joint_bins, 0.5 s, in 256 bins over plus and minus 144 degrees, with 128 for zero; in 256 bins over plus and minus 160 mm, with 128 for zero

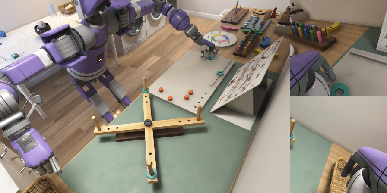R joints 137 92 -90 91 84 -70 8, 471 -545 240, 0 0 -100, 99 -17 0, 29, tips 16 16 107, 16 77 108, 6 44 74, -10 40 66. L joints 108 86 -108 92 45 -26 99, 519 518 23, 35 -29 -89, -64 -77 0, 29, tips 16 -16 107, 16 -78 107, 6 -43 74, -10 -40 66. Torso joints 386. Base. Camera 876 -542 736, -49 52 -70, 79 61 -10

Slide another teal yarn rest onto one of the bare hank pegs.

128 128 128 128 128 128 128 78 128 128 128 128 128 128 128 128 128 128 128 128 127 127 128 127 127 128 130 56 129 122 128 129 134 128 128 128 128 128 128 128 128 128 128 128
